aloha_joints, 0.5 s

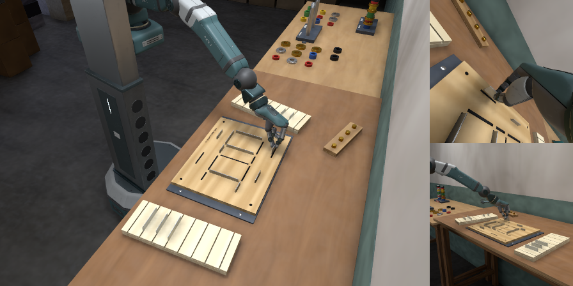R joints 97 72 52 8 -19, -37 -790 53, -22 -18 -96, 13 -98 15, 0, tips 15 41 124, 17 52 125, 6 45 63. Torso joints 708. Base. Camera -782 -1143 769, 58 48 -66, 64 -77 0
[1.698, 1.259, 0.915, 0.135, -0.329, 0.00, 0.015, 0.041, 0.124, 0.017, 0.052, 0.125, 0.006, 0.045, 0.063, 0.708, 0.000, 0.000, 0.000]

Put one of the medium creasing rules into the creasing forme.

[1.696, 1.272, 0.900, 0.138, -0.364, 0.00, 0.016, 0.050, 0.120, 0.018, 0.042, 0.121, 0.006, 0.045, 0.062, 0.708, 0.000, 0.000, 0.000]
